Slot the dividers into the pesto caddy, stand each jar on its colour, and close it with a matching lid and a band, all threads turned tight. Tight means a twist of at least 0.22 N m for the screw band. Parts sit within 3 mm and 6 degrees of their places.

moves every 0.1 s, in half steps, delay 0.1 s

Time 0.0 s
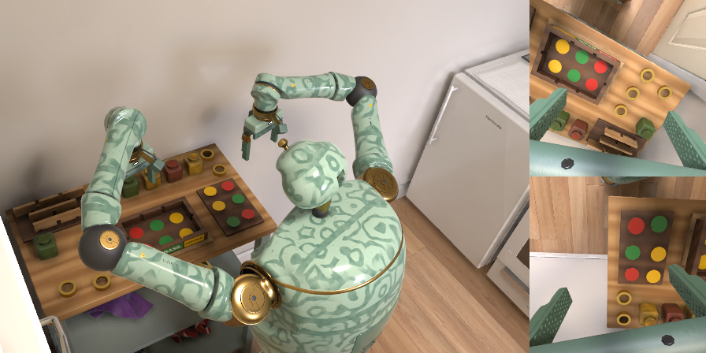C545 R524784556501600500430501428110e592740576 L442764488500600500430500428110e442727419

hold
L502500499 B501500498
B504502494
R502500499 L500500500 B509503488
B514505482
B517506476
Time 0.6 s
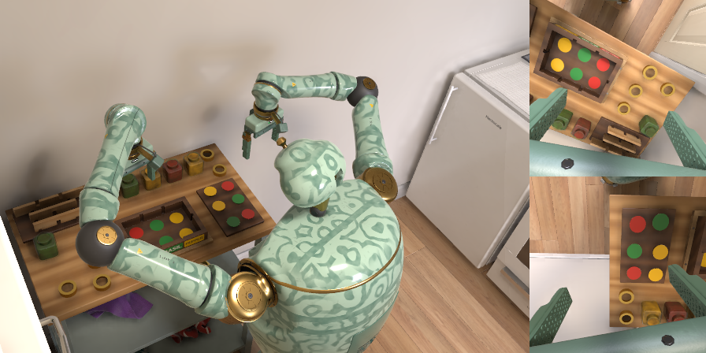C545 R525784558501600500429501430110e593740577 L441763492500600500428500430110e440727422

B520507472
B523508468
R500498500 B525508466
B525508465
B525508466
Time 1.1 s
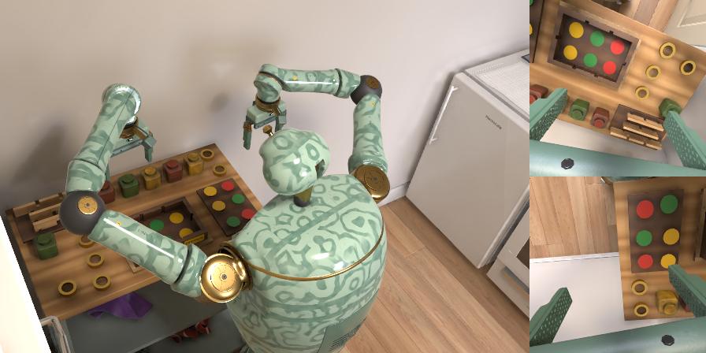C545 R526784568501600500421501438110e596740578 L435764511500600500421500438110e428727440

B523508468
B521508471
B518507475
B515505479
B511503485
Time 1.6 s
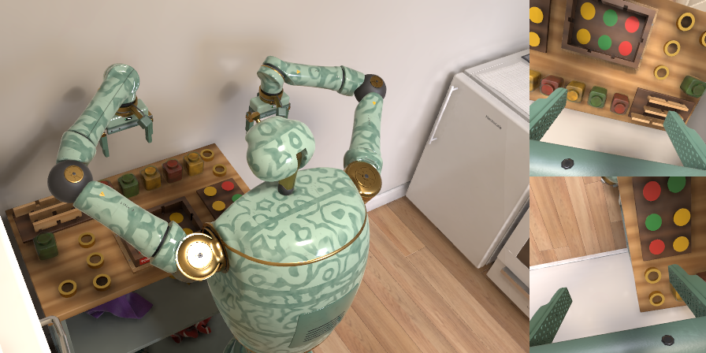C545 R529784577501600500415501447110e600740580 L433764530500600500415500447110e417727461

B507502491
hold
hold
hold
hold
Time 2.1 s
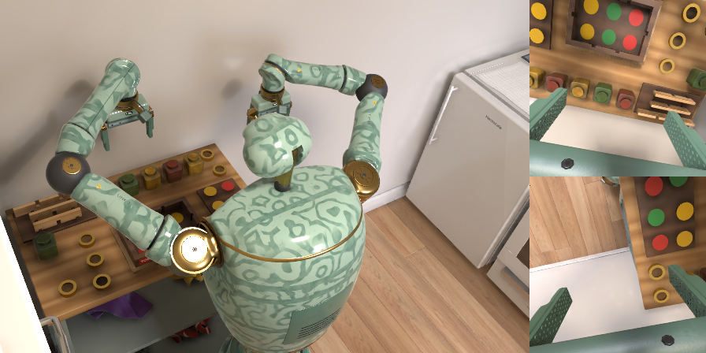C545 R530784578501600500414501449110e601740580 L432764534500600500414500449110e415727467

hold
hold
hold
hold
R500508500e500504500 L500508500e503498497
R498526501e499516503 L499526503e505502496
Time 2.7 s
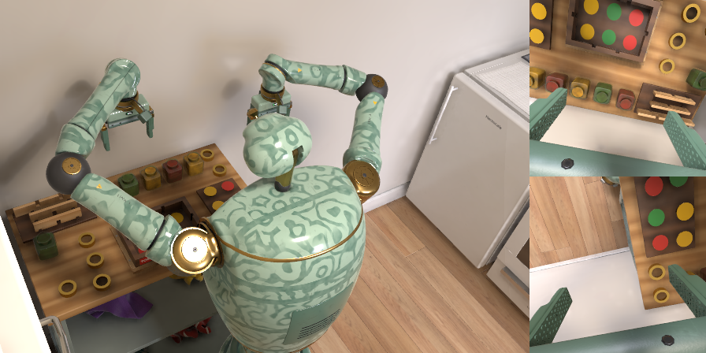C545 R530784579501600500414501449110e601740580 L433764534500600500414500449110e415727467

R499544503e499532507 L499542503e503516497
R501550502e500542511 L498550501e499526498
R502548499e500544511 L499548498e497530497
R501534497500500500500e499538509 L501536497e498526496
R503518497 L502518495e502512495
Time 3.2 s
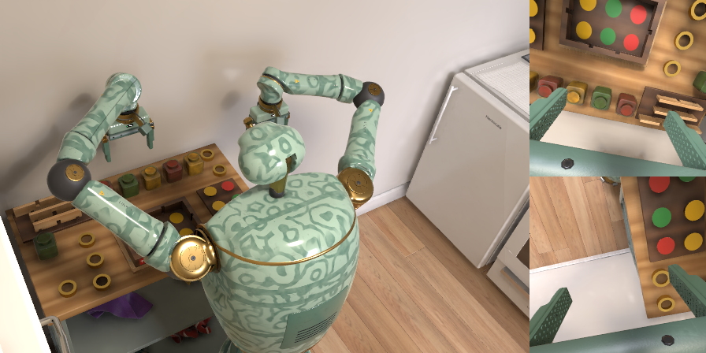C545 R530795579501600500414501449110e601748582 L432776535500600500414500449110e415732466

L503502497
hold
R500498496 L501498497
hold
hold
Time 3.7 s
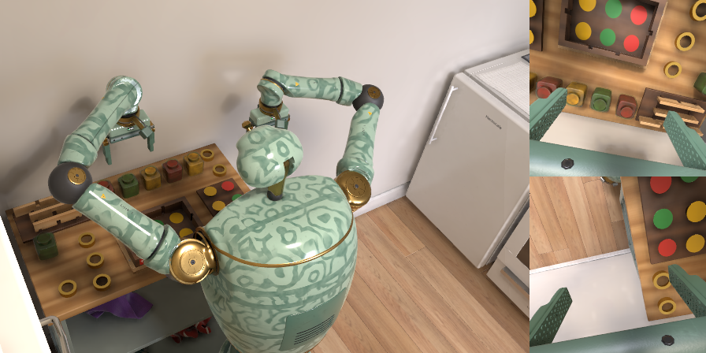C545 R530796578501600500414501449110e601751583 L433776534500600500414500449110e415733465

L483514501503518501484
R502500499 L462528503503536503463
L438546507504548505500
L422556511506552504475
L415564510507558506500
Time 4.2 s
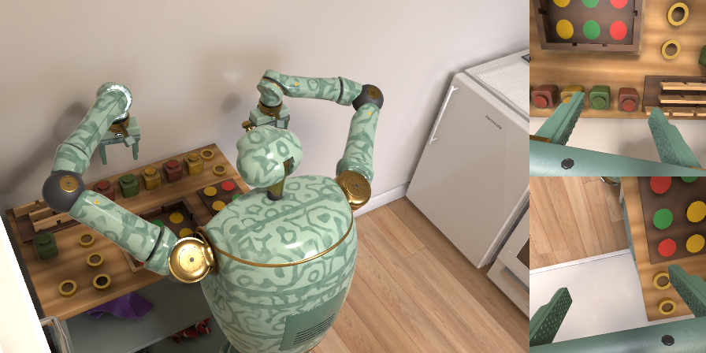C545 R530797579501600500414501449110e601751583 L423784535498600503404499473059e411740465

L413566511506564508480
L413566511506566508500
L411568511507568510500
L411568511505568513500
L411568511505568513500
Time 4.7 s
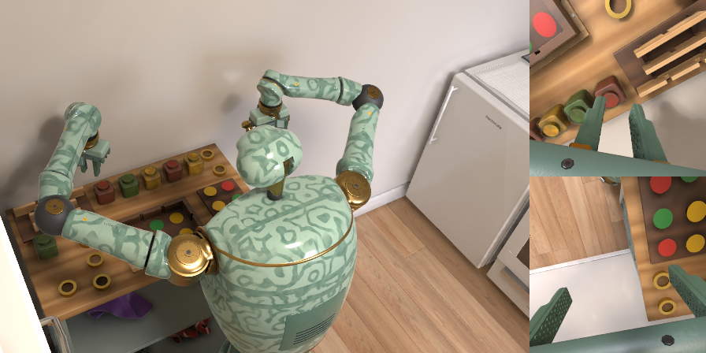C545 R530797579501600500414501449110e601751583 L400801538495599509405493530028e404759463

L414568512504564514500
L413570511504562514500
L418568511504558514500
L426564510504552514500
L447554509503538512500
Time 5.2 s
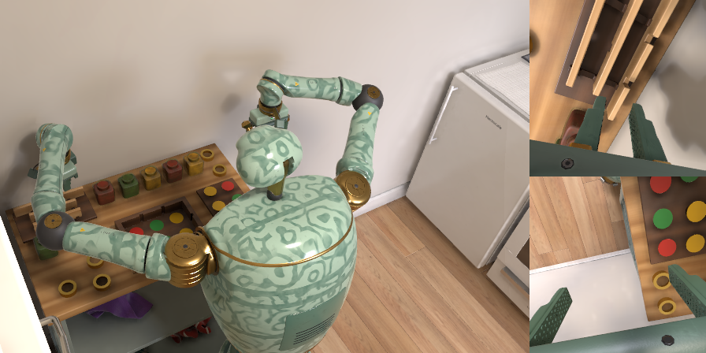C545 R530797579501600500414501449110e601751583 L378819540492599515436484575028e402773463

L470542506501526508500
L489522505502514506500
hold
hold
L502498499500500500500
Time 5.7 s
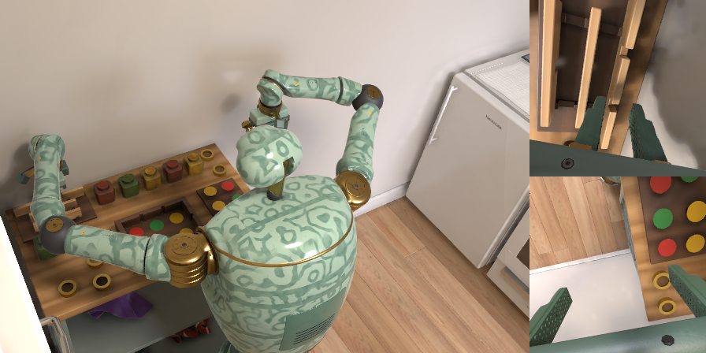C545 R530797579501600500414501449110e601751583 L372827541490598517451480585028e402779464

L500502500
L498518496
L495534493
L495540493
L497536497
L497526499
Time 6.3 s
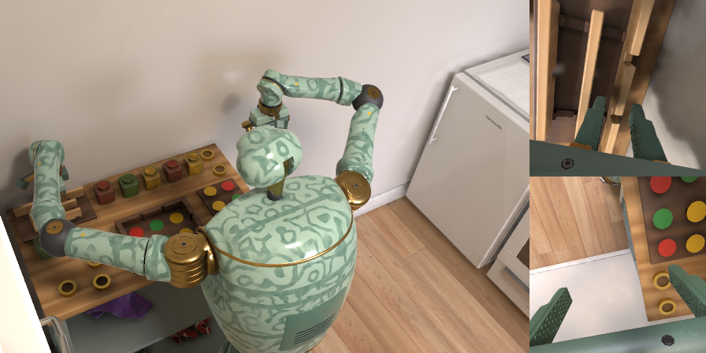C545 R530797579501600500414501449110e601751583 L371833540490598517451480585028e402781464

L498516501
hold
hold
hold
L502500499500500500472
hold
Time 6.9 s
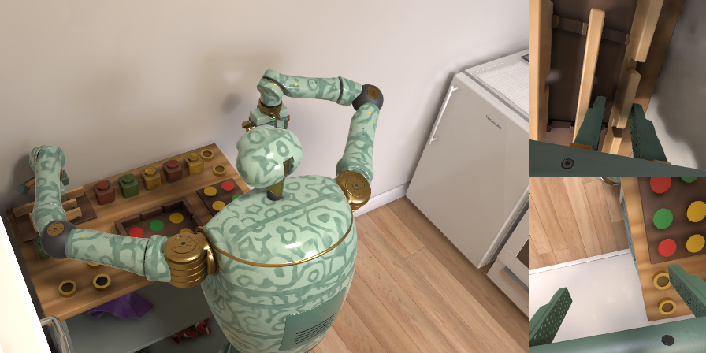C545 R530797579501600500414501449110e601751583 L371837541490598517451480585028e403783464

hold
hold
L500498500
hold
hold
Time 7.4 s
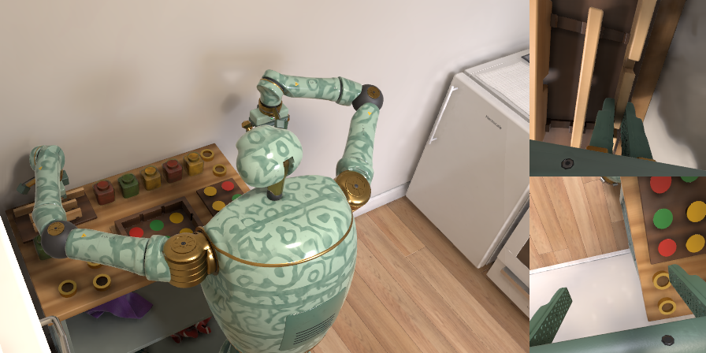C545 R530797579501600500414501449110e601751583 L371837541490598516450481585009e403783465

hold
hold
hold
hold
L502476495e496484491
L505452491e496474484
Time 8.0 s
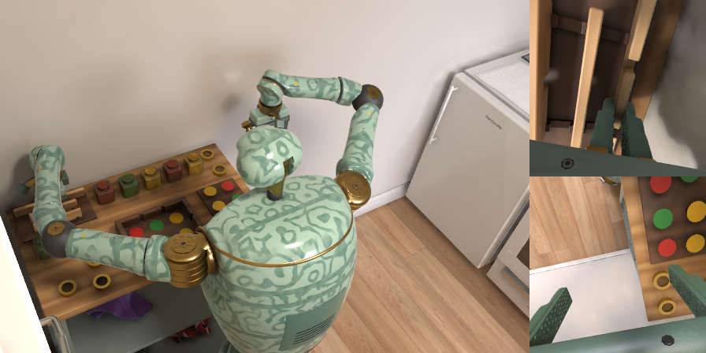C545 R530797579501600500414501449110e601751583 L371837541490598516451481585009e403783465

L515426489e496466484
L530414489497500497500
L555416487
L578430484494500496500
L593448478494500496500
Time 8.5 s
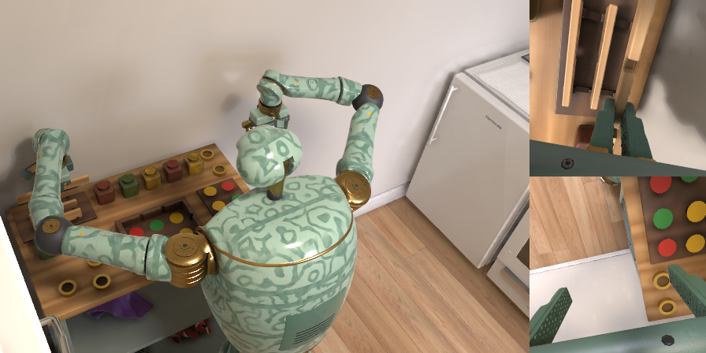C545 R530797579501600500414501449110e601751583 L379818538490598516450481585009e402775461

L601462477493500494500
L607474476491500495500
L609482476491500495500
L611490475493500494500
L611498475492500492500
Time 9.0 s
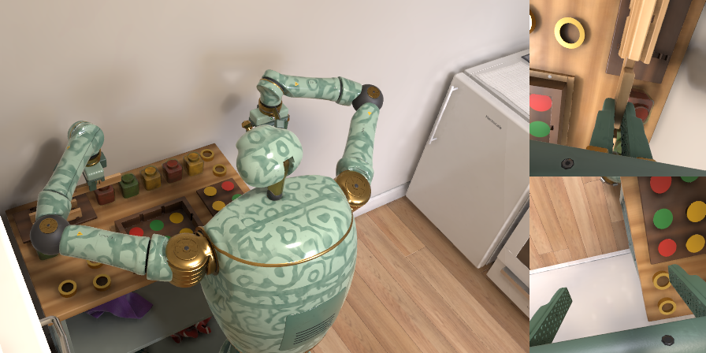C545 R530797579501600500414501449110e601751583 L405810533493599511450487585009e401769457

L611502475491500493500
L612506477491500495500
L609510476491500495500
L609516476493502494500
L609522476493502494500
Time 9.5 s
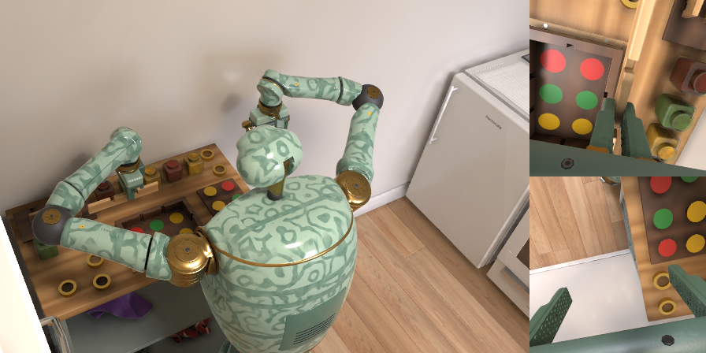C545 R530797579501600500414501449110e601751583 L433811527497600505449494586009e402765460

L605528477494500496500
L594536480494500496500
L577542482496500495500
L549544488497500497500
L521538493
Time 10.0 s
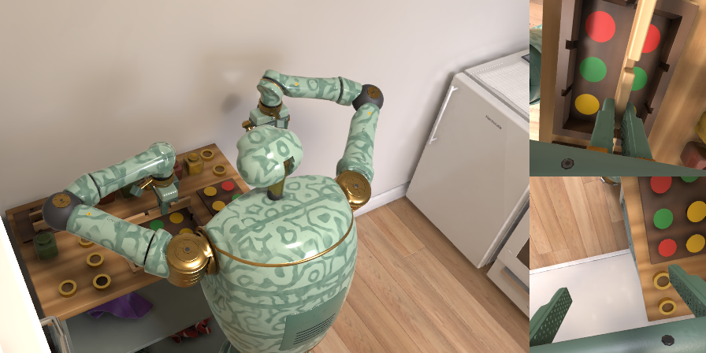C545 R530797579501600500414501449110e601751583 L456820522499600501449499586009e405765471

L506522498
hold
L502500499
hold
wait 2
L499506498
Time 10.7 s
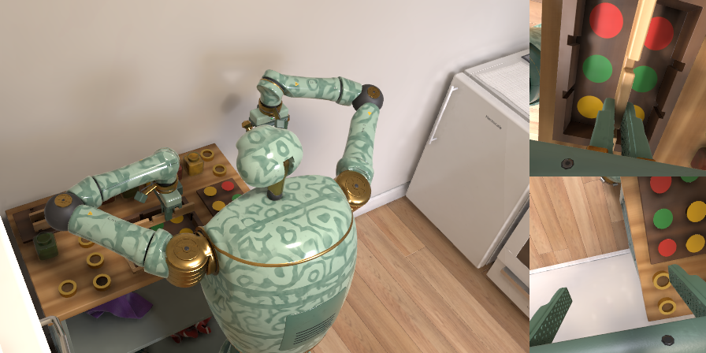C545 R530797579501600500414501449110e601751583 L458824522499600500449500586009e405768473

L497514497
L496520495
L498520496
L499518498
L500518500
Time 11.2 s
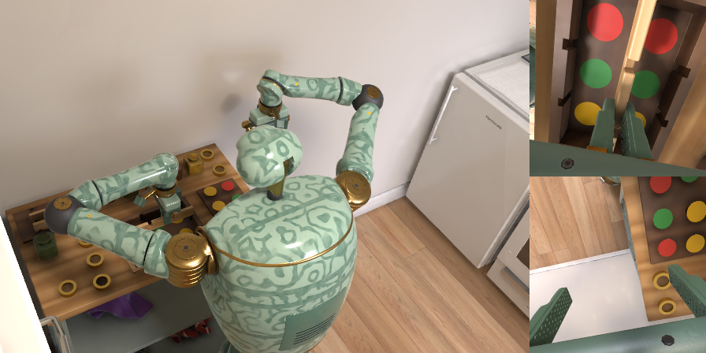C545 R530797579501600500414501449110e601751583 L457829522500600500449500586009e405770473

L500520500
L501524497
L501526497
L500526500
L500522500
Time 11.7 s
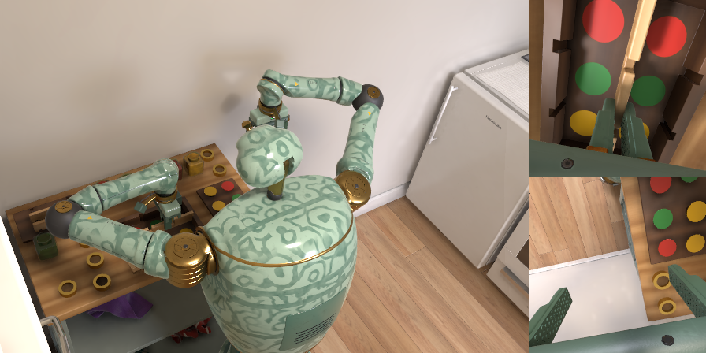C545 R530797579501600500414501449110e601751583 L457835521499600500449500586009e405774473

L500518500
hold
L502504499
hold
hold
L502504499500500500517
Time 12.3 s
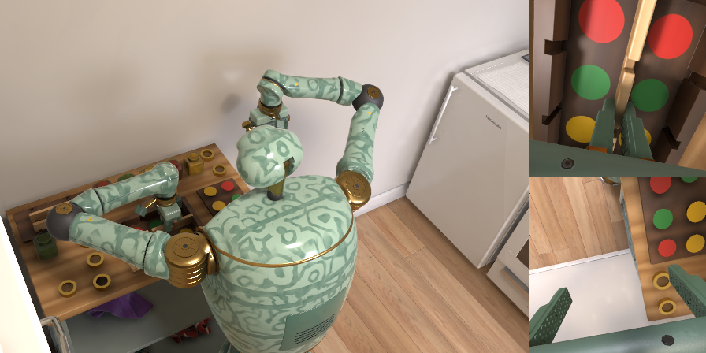C545 R530797578501600500414501449110e601751583 L457838522499600500449499586009e405776473

hold
hold
hold
L499498498
hold
hold
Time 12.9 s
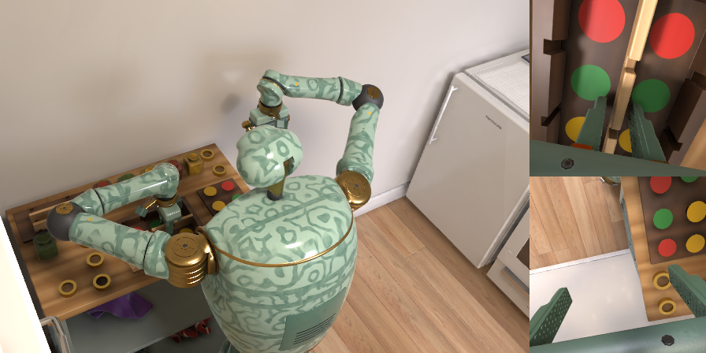C545 R530797579501600500414501449110e601751583 L457838522499600500449499586026e405777473

hold
L502474499
L500450500
L497432499
L490428498
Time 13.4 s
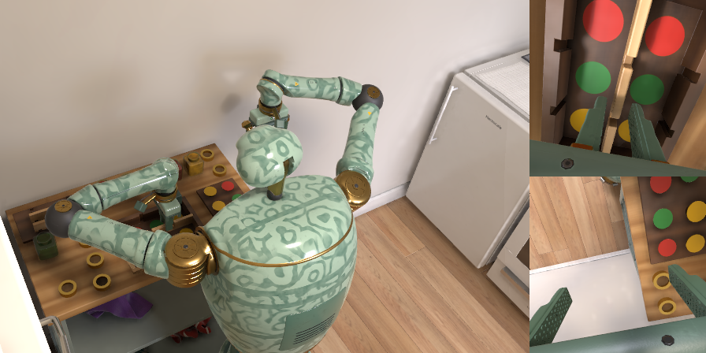C545 R530797579501600500414501449110e601751583 L457832522499600500449499586026e405773473

L461436501
L429452502
L403468502
L390478501
L383486502
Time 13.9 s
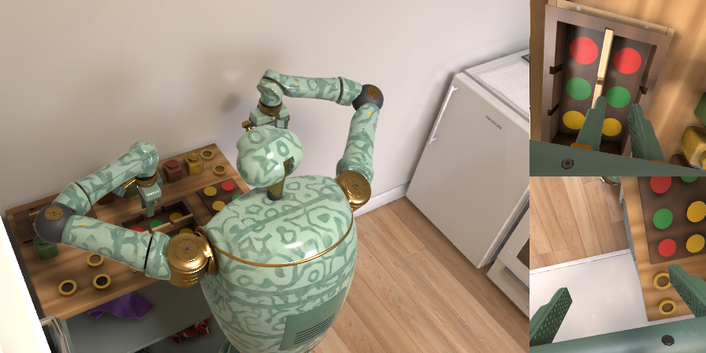C545 R530797579501600500414501449110e601751583 L441818522500600500449500586026e403766463

L383490502501500502503
L382496502
L382498502
L382502502
L383506502
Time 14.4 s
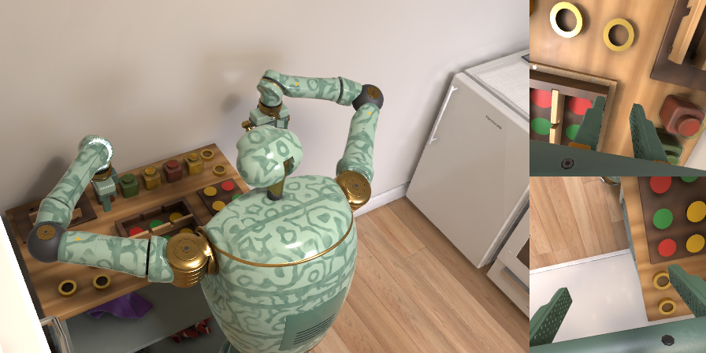C545 R530797579501600500414501449110e601751583 L411816522500600500449500586029e401769451

L382510502
L382514502
L388522502
L399528502
L427536503
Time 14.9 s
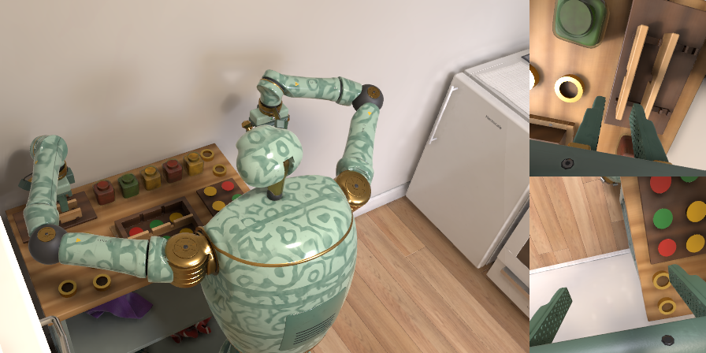C545 R530797579501600500414501449110e601751583 L381820522501600500449501586029e401773453

L460538502
L486526502
hold
hold
hold
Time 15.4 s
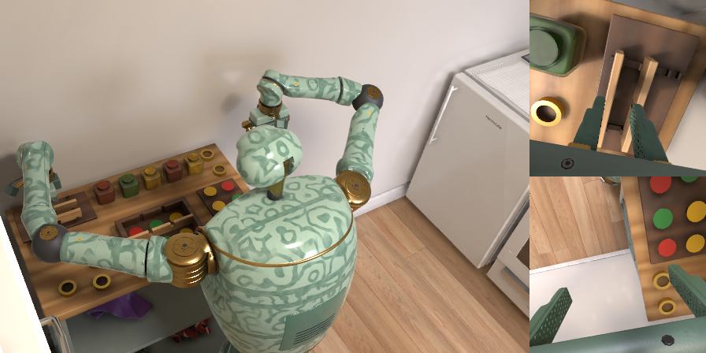C545 R530797579501600500414501449110e601751583 L373826522500600500449500586029e401776456

L504518494
L506538489
L505544487
L505538491
L504526494
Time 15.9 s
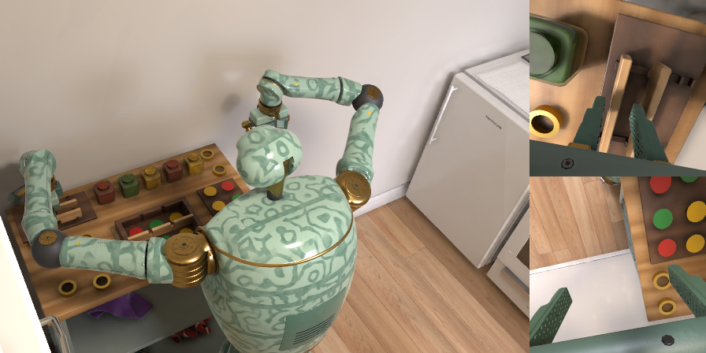C545 R530797578501600500414501449110e601751583 L374833520500600500449500586029e401779454

L501516497
L501508497
hold
hold
L500498500
L500498500500500500471
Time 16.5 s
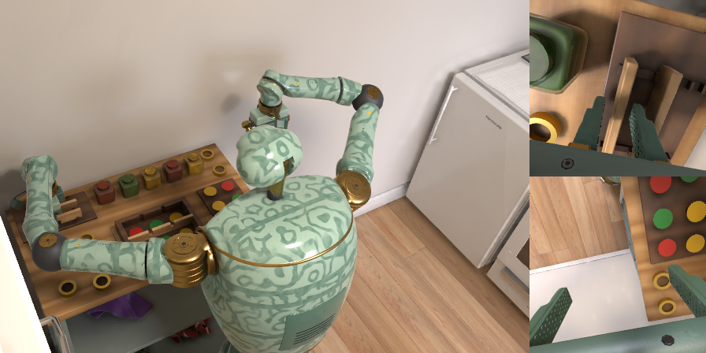C545 R530797579501600500414501449110e601751583 L374837520500600500449500586029e401780453

hold
hold
hold
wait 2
L500476500
L502448499500504500500
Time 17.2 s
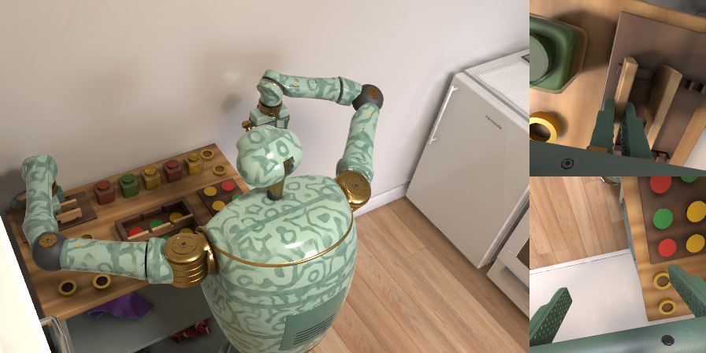C545 R530797579501600500414501449110e601751583 L374836520500600500449500586009e401780453

L514420498500516500500e498464496
L530406498500530500500e500458489
L556410498500544500500
L582426498499554498500
L601446496497562499500
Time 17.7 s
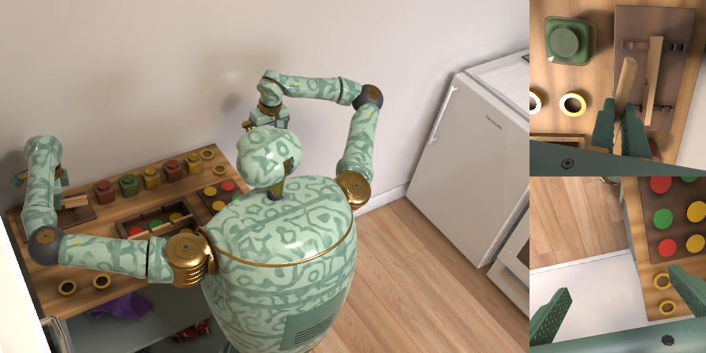C545 R530797579501600500414501449110e601751583 L382816520499600500472499596009e401772451

L610464497497568499500
L616482497499572498500
L617492498499572498500
L618502498499572498500
L618510498499572498500
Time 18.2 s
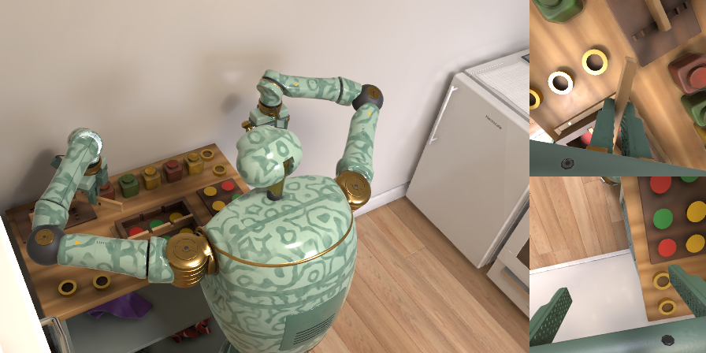C545 R530797578501600500414501449110e601751583 L410809520499600500532500595009e401770450

L616520497499570498500
L613528496499566498500
L602540496501560497500
L588548497501552497500
L556550498499536498500
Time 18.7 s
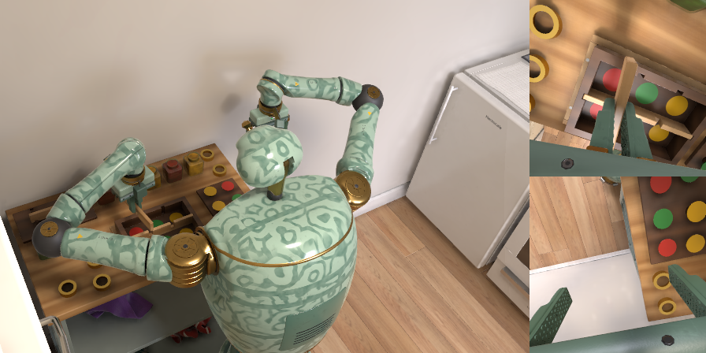C545 R530797579501600500414501449110e601751583 L438817519499600500579501562009e401773458

L526544500499520498500
L508526499
hold
hold
L500500500
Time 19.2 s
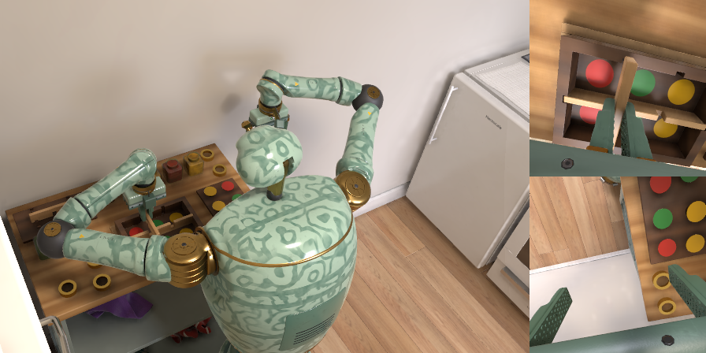C545 R530797579501600500414501449110e601751583 L443824519500600500586500551009e402779462

L499502498
L502506495500502500500
L505512491
L505516491
L503518492
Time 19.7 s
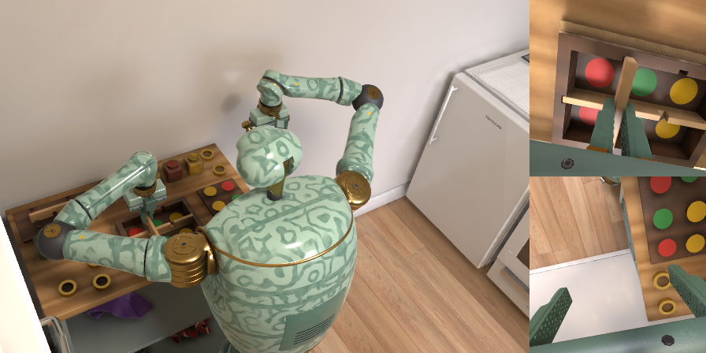C545 R530797579501600500414501449110e601751583 L444826518500600500586500550009e402780461

L503518497
L501520497
L502522499
L500524500
L500526500
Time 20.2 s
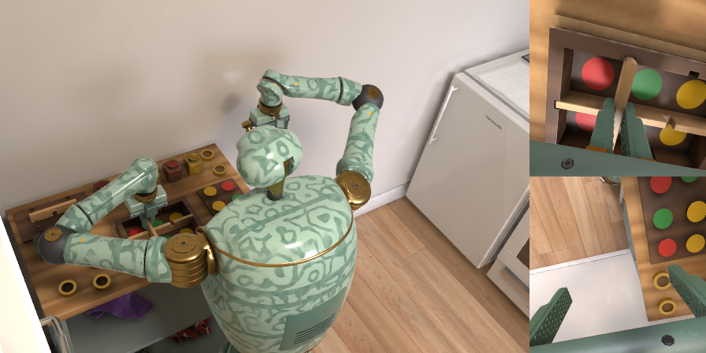C545 R530797579501600500414501449110e601751583 L444832518500600499586500550009e402784460

L500526500
L501532497
L500522500
L501508497
hold
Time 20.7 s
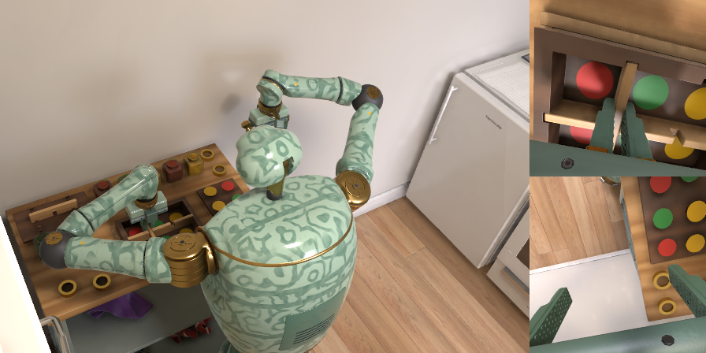C545 R530797579501600500414501449110e601751583 L444837518500600500586501550009e402787460

L500502500
hold
L500502500500500500517
hold
hold
hold
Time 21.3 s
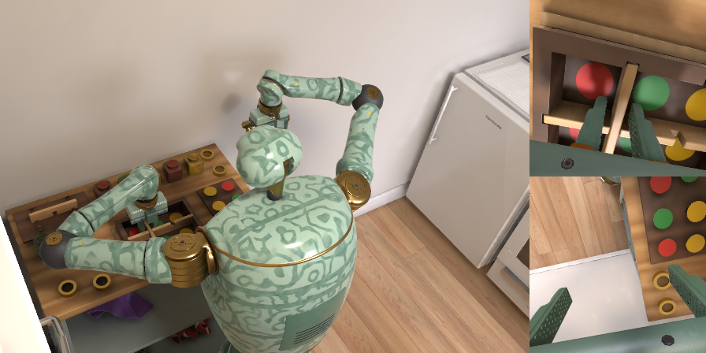C545 R530797579501600500414501449110e601751583 L444838518499600500586501550026e402788460

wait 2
L499478498
L499452498
L498426501500498500500
L492414501500494500500
L466420506500478500500
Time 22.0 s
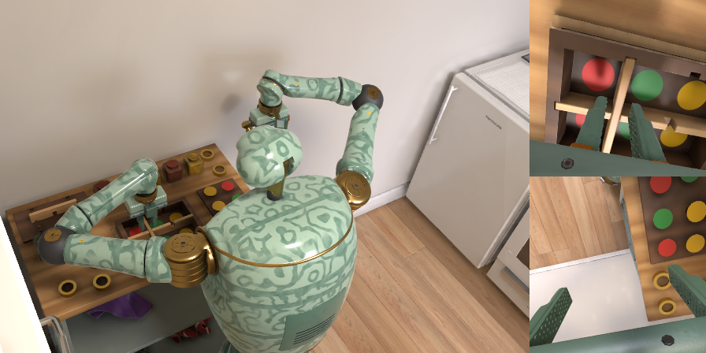C545 R530797579501600500414501449110e601751583 L444829518500600500586500551026e402782460

L435434510500464500500
L411454516498452501500
L399470519498446501500
L393486519500442500500
L390494518501438502500
